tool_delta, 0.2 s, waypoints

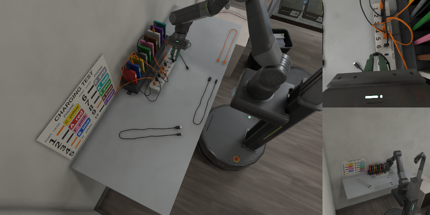R 77 920 795, -21 86 -46, -91 0 42, 15. Base. Camera 991, 0 89 46, 100 0 0

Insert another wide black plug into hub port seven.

R500504501500501500485 B500500500
